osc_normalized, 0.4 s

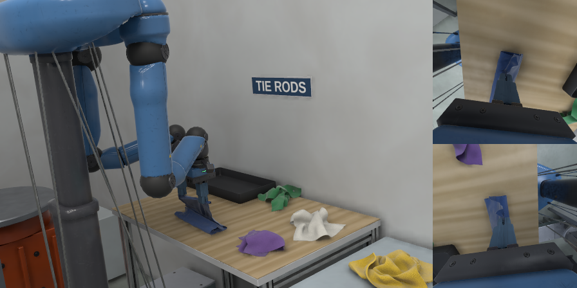R 317 -65 979, 0 0 -100, -100 2 0, 3. L 344 111 966, 0 0 -100, 100 -2 0, 2. Base. Camera -632 -1452 1544, 58 78 -22, 79 -61 -9

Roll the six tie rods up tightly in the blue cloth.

[-0.158, 0.001, -0.135, 0.000, 0.000, 0.000, 0.88, -0.140, -0.001, -0.114, 0.000, 0.000, 0.000, 0.94, 0.000, 0.000, 0.000]
